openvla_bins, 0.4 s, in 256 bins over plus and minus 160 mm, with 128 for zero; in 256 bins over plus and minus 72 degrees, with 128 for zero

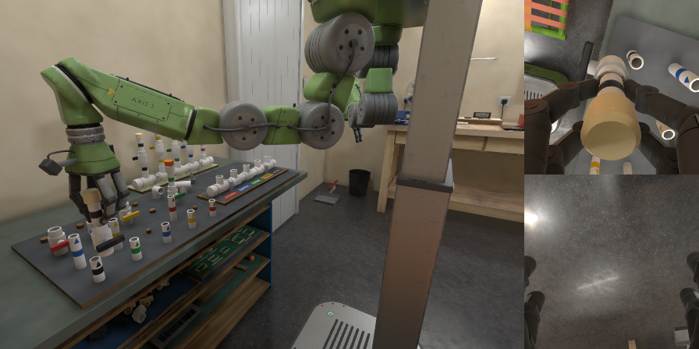R 421 -186 1356, 2 95 32, -74 -20 65, 126, tips 18 -74 147, 18 74 147, -18 74 147, -18 -74 147. L -326 80 551, 2 95 32, -95 -8 30, 16, tips 19 15 147, 18 -17 146, -18 -7 143, -18 6 143. Base. Camera 417, -2 -95 -31

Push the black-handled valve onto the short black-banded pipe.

128 128 128 128 128 128 255 128 128 128 128 128 128 128 128 128 128 128 128 124 128 130 128 128 128 1 128 128 128 128 128 128 128 128 128 128 128 128 128 128 128
